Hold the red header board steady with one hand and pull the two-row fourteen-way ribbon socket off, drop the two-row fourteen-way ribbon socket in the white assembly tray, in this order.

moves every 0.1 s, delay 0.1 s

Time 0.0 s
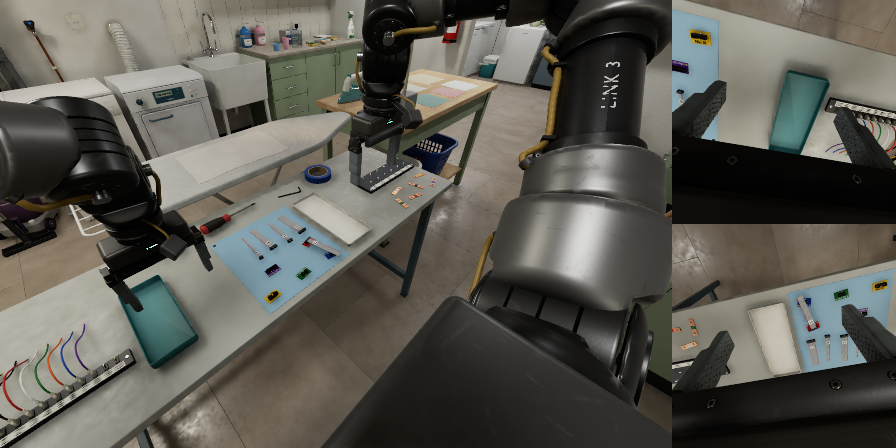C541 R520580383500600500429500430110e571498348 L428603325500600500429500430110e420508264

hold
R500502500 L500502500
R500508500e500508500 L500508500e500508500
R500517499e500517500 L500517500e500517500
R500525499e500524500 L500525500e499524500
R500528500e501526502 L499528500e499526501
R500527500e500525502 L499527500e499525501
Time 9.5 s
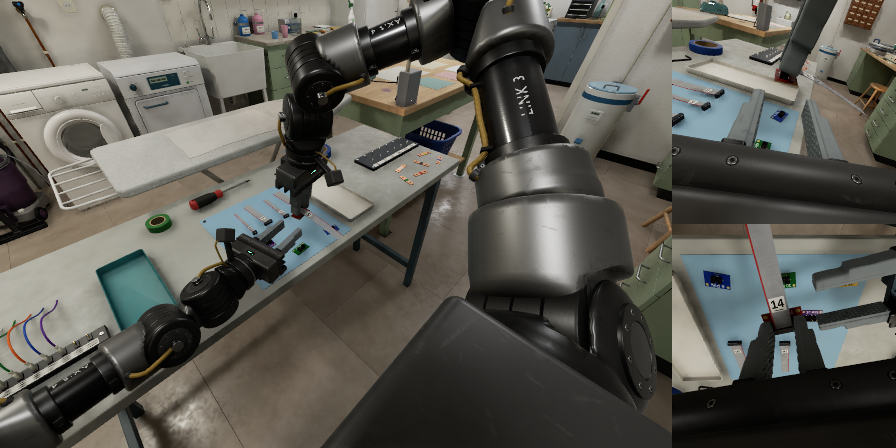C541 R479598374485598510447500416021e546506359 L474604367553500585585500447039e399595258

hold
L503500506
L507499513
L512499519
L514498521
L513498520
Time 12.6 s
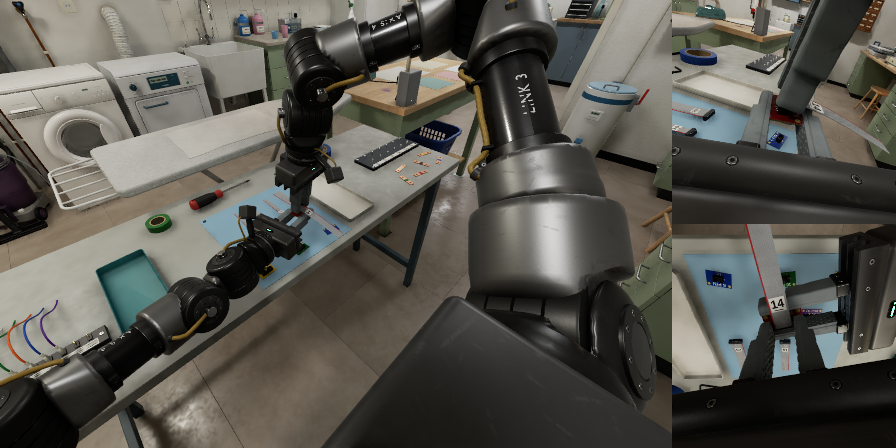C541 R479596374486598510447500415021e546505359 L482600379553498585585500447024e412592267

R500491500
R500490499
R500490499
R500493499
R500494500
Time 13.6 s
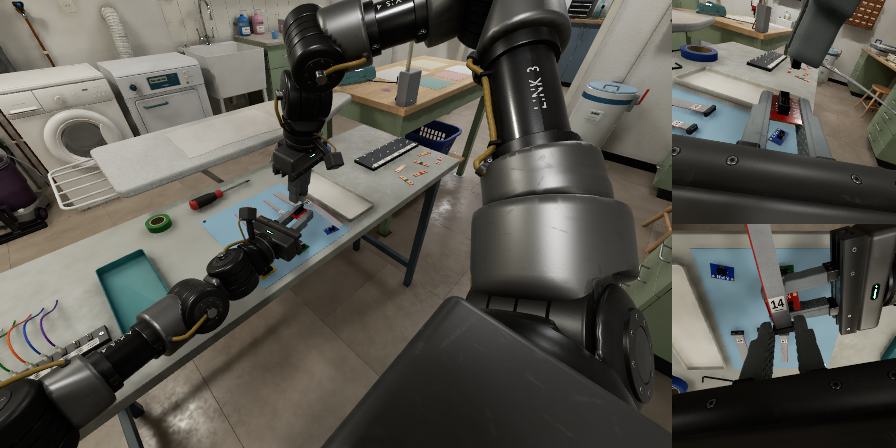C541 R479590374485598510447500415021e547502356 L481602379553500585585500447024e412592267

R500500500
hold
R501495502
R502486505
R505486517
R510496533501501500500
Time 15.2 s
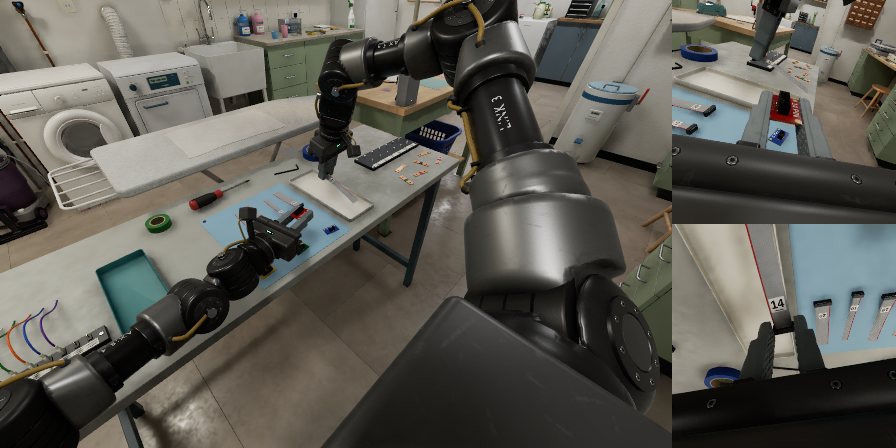C541 R493604421485597520433505426021e547516364 L481602379553500585585500447024e412592266

R510535535504505502500
R507540522503505502500
R503540511503503501500
R500535503
R499526500
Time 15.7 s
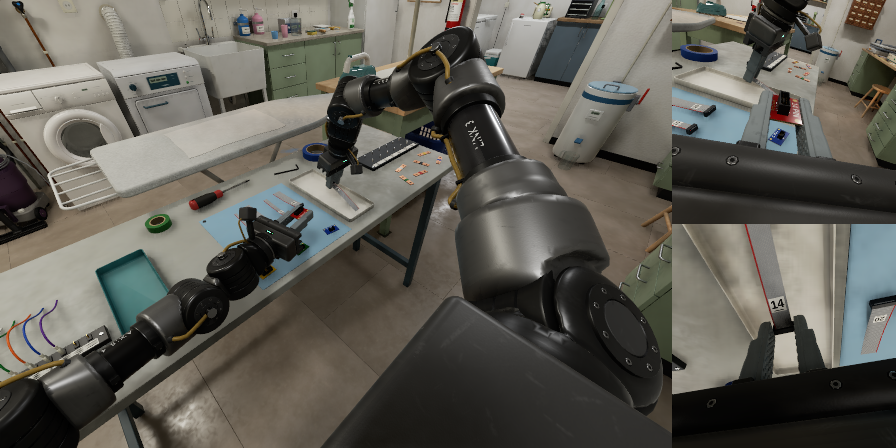C541 R496622433484595525428507431021e543529369 L481602379553500585585500447024e412592266

R499516499
R499509499
hold
hold
R500499500
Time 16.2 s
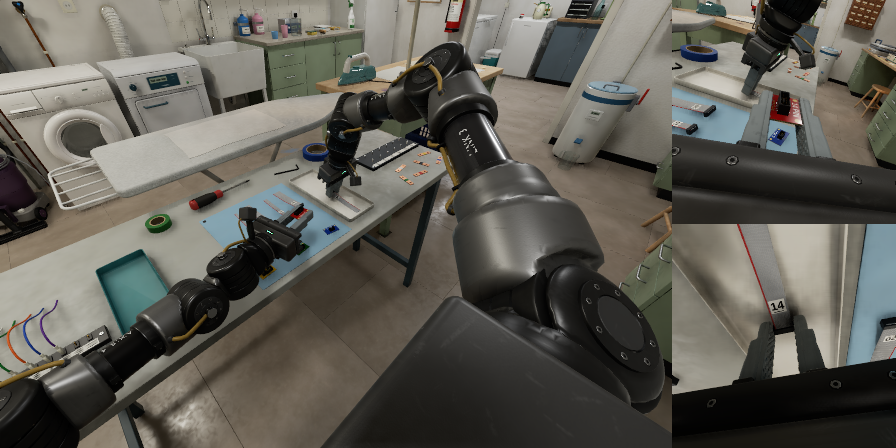C541 R496628433484595526428507431021e543534371 L481602379553500585585500447024e412592266

hold
R500499500500500500514
hold
hold
hold
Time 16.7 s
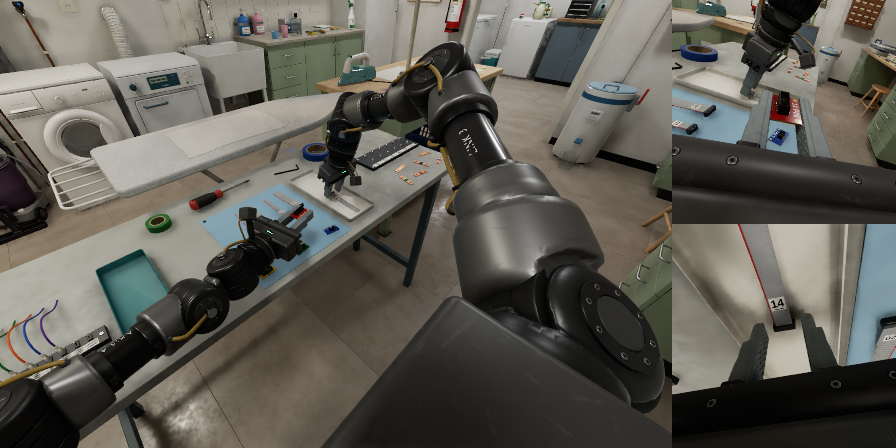C541 R496628433484595526428507431035e543533371 L481602379553500585585500447024e412592266

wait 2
R500493499
R500483498
R498467492499499500500
R495457483498498499500
R491454471498496499500
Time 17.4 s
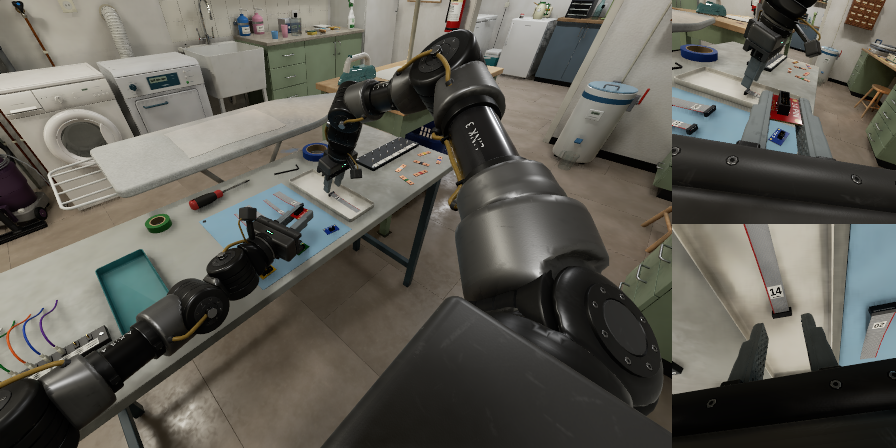C541 R496620431484595525428506430035e544530369 L481602379553500585585500447024e412592266

R488460460497495498500
R486469453497494498500
R485474450496494498500
R484476449496494498500
R484476448496494498500
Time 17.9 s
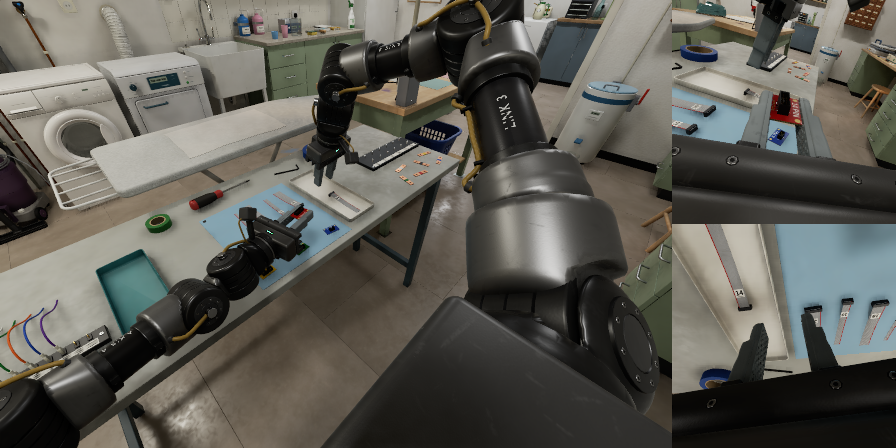C541 R490603412484597520435505424035e548515364 L481602379553500585585500447024e412592266

R484476447496493498500e503482490
R484477447496493499500
R484478447496494499500
R484481448496494499500
R486490454497495499500
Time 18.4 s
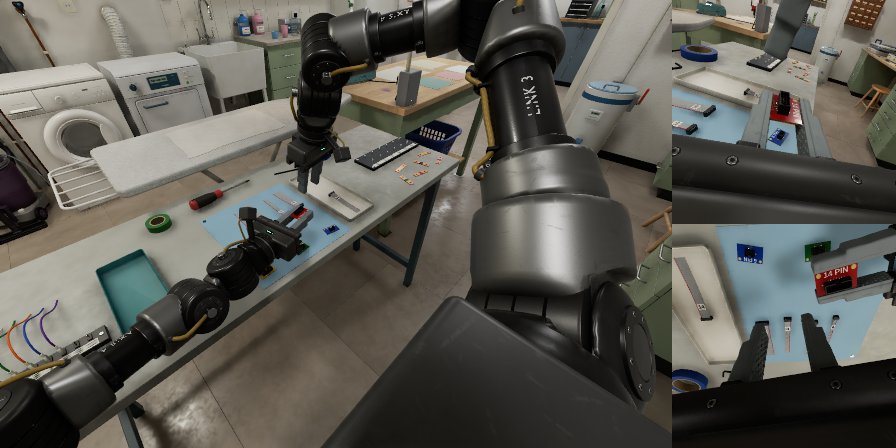C541 R482592387485598513443502418035e550506359 L481602379553500585585500447024e412592266

R489501465497496499500
R493509479
R497511491
R499508498
hold
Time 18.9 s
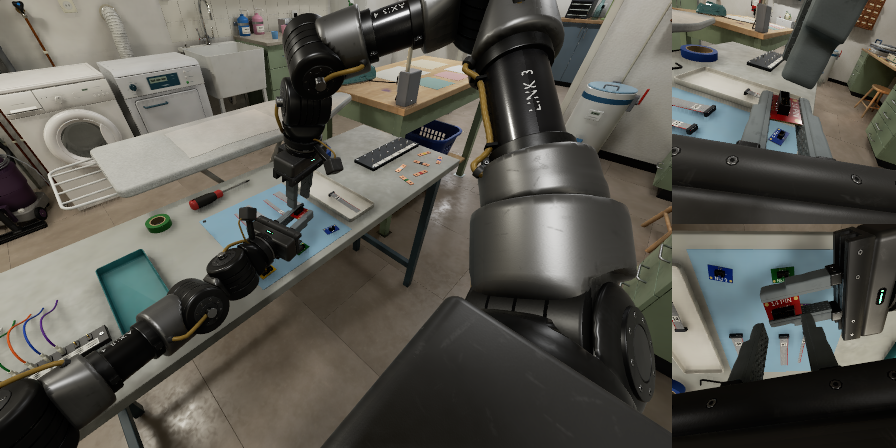C541 R479593375485598509447500415035e547503357 L481602379553500585585500447024e412592266

hold
hold
R500504499
R501509499
R501512499
R501511500
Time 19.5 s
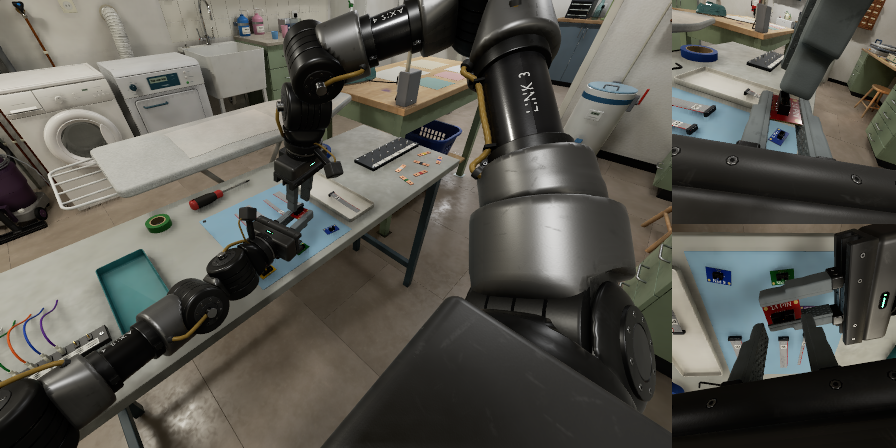C541 R479595374485599509447500415035e546504358 L481602379553500585585500447024e412592267

R500509500
R500508500
hold
hold
hold
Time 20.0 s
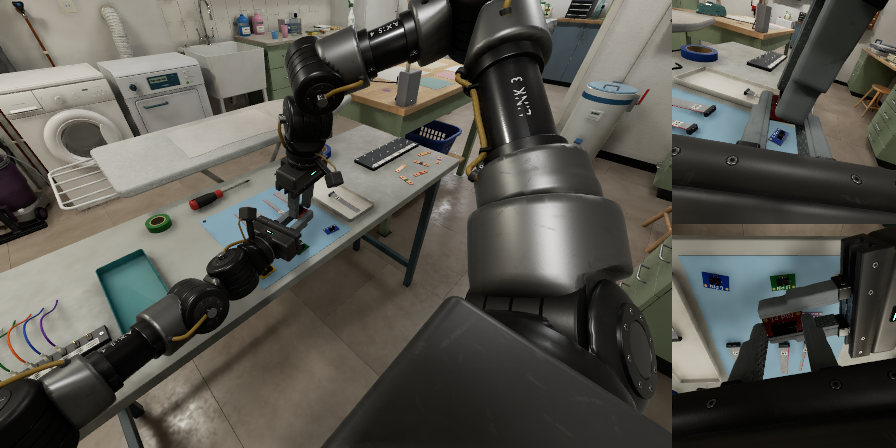C541 R479599374485599509447500415035e546507360 L481602379553500585585500447024e412592266

R500500499500500500465
hold
hold
hold
R500499500
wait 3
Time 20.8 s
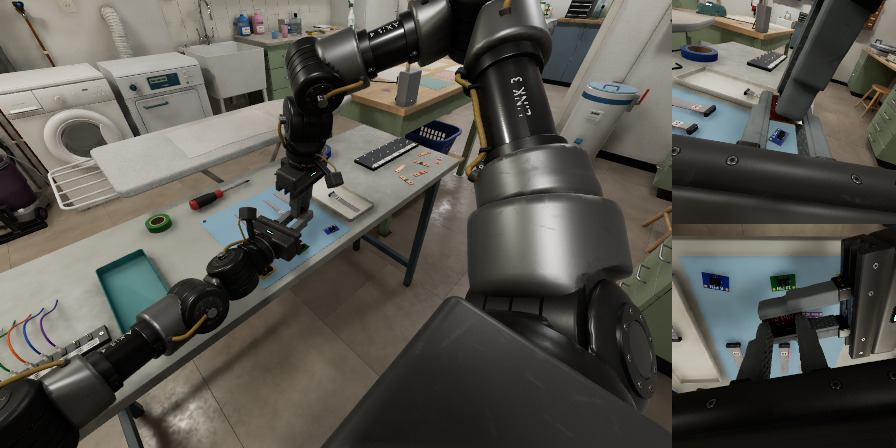C541 R479599374485599509447500415024e546507360 L481602379553500585585500447024e412592266

L500500500500500500515
hold
hold
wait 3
R500497501 L499500497
R500491503 L496500493
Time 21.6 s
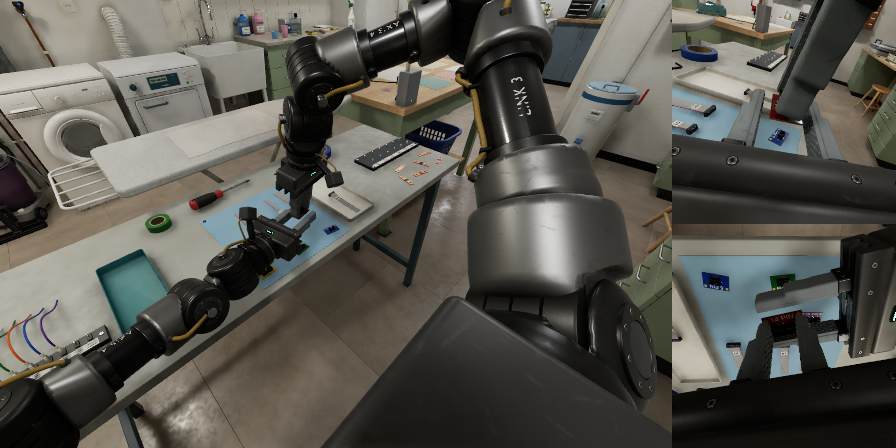C541 R479599374485599509447500415024e546507360 L481602379553500585585500447039e412592267

R499492513 L490500485
R499502529 L484500475
R499516542 L479501468
R499526546 L478503466
R499532545 L480502468
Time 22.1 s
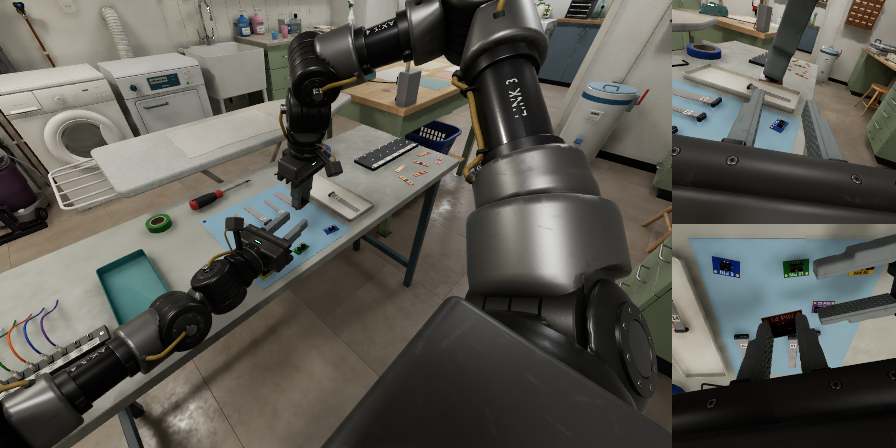C541 R478599384485599508447499415024e544508361 L476602370553500585585500447039e402594261

R499535542 L484501472
R499537536 L488500480500500500500
R499539529 L492501487
R500537521 L496501493
R500533512 L499500497
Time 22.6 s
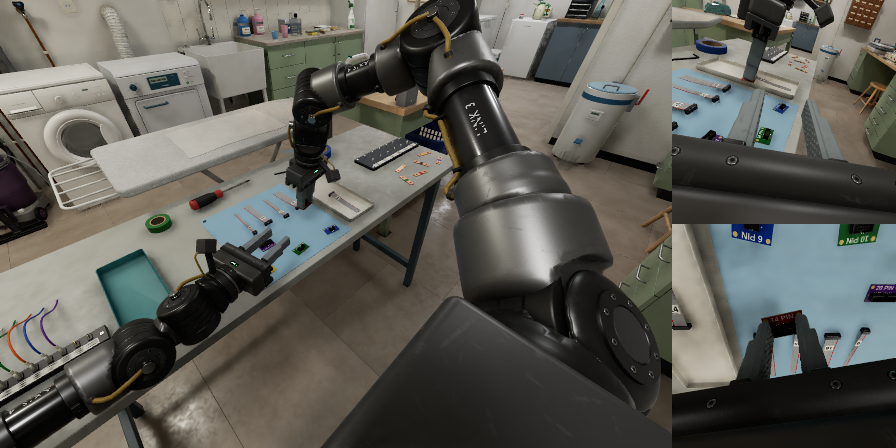C541 R478614402486599508447499415024e536520366 L469603359553500585585500447039e391595251

R500524505
R500516501
R500510501
R500508500
R500506500
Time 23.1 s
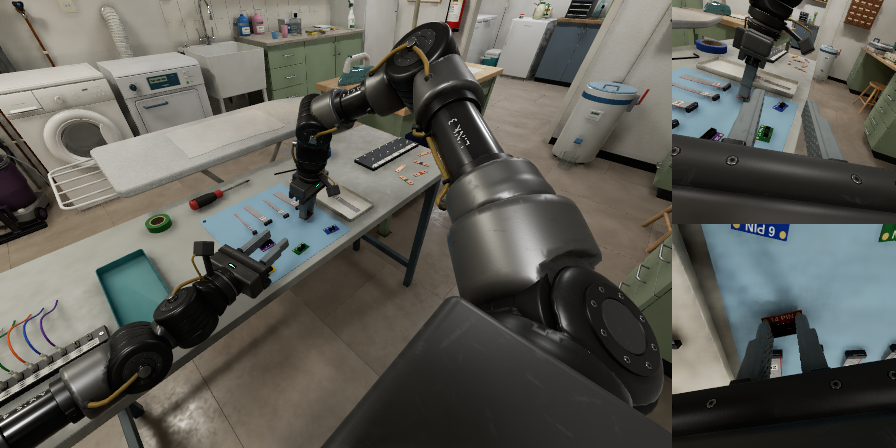C541 R478627406485599509447500415024e534527369 L468603358553500585585500447039e391595251

R500504499
R500502499
hold
R500500500
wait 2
R500500500500500500512
hold
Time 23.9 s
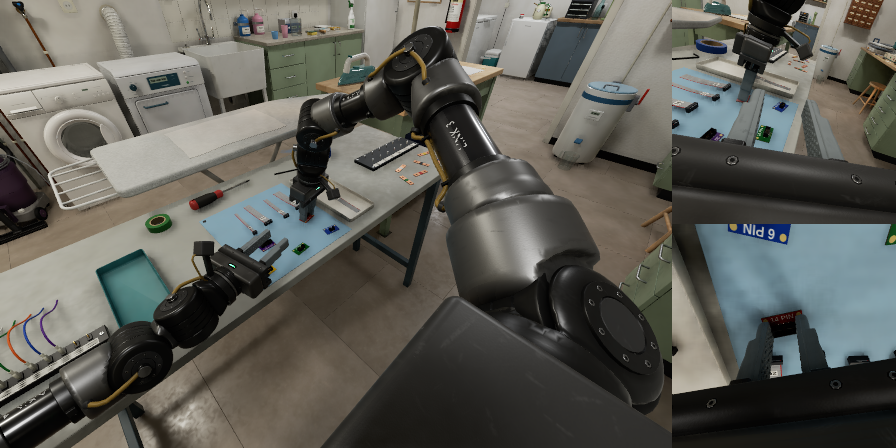C541 R478629406485599509447500415024e533529369 L468603358553500585585500447039e391595251

hold
hold
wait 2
R500498499
R500494499
R501486499
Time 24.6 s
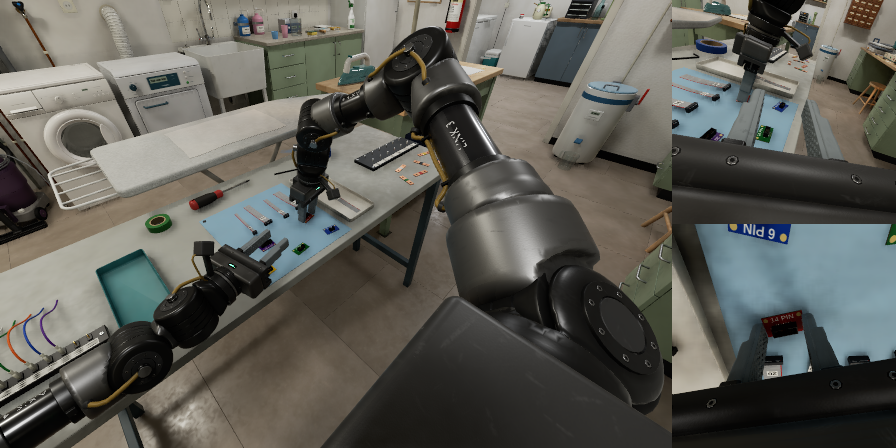C541 R478629406485599509447500415036e533529369 L468603358553500585585500447039e391595251

R503477498
R506469495
R508464492
R511462490
R513462488
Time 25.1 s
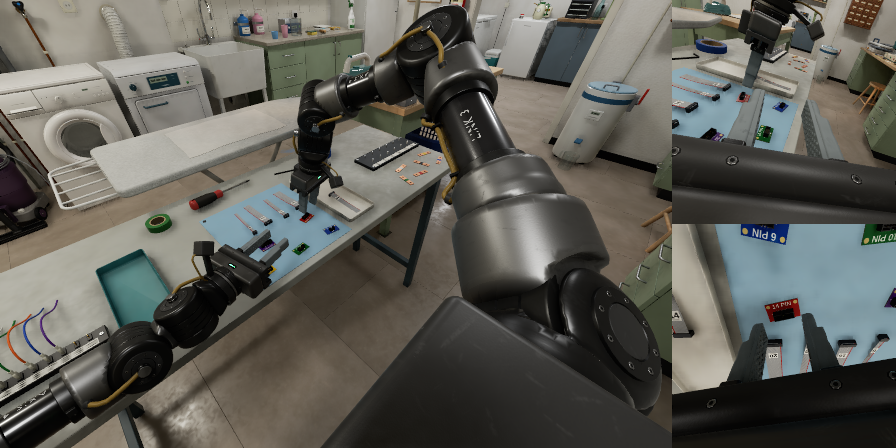C541 R480618405485598509447500415036e538521367 L468603358553500585585500447039e391595251

R513469488
R510478490
R506488494
hold
hold
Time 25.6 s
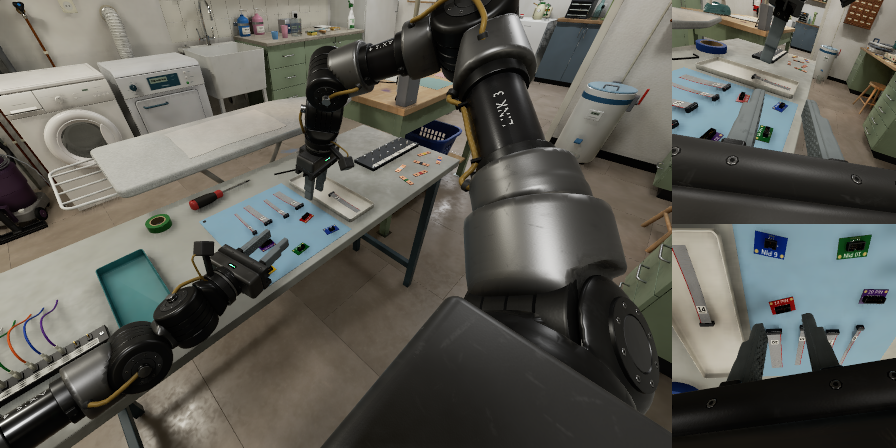C541 R485605400485598509447500415036e546513363 L468603358553500585585500447039e391595251

hold
hold
hold
hold
hold
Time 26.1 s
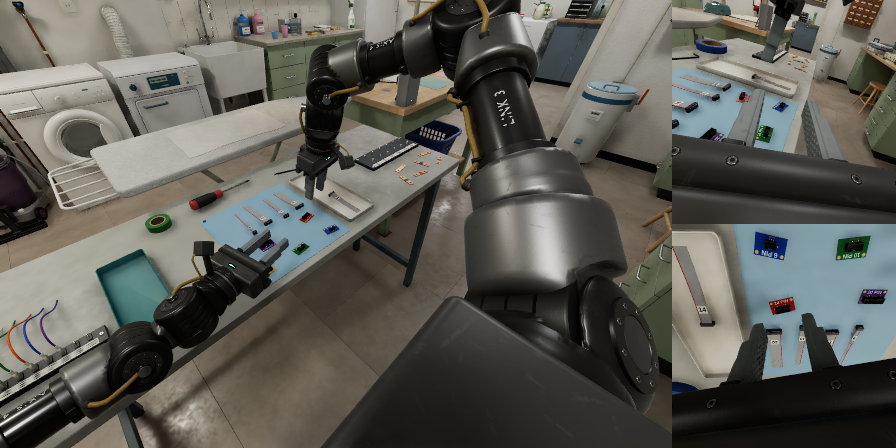C541 R485605400485599509447500415036e546513363 L468603358553500585585500447039e391595251

hold
hold
hold
hold
hold
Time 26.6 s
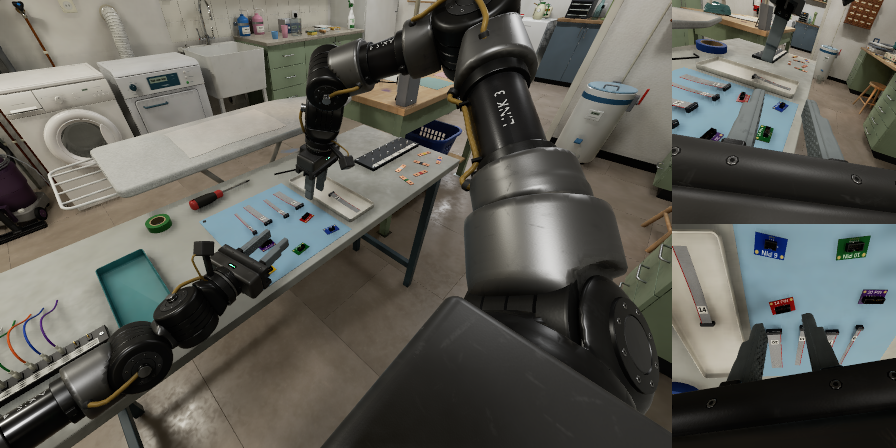C541 R485605400485599509447500415036e546513363 L468603358553500585585500447039e391595251

done
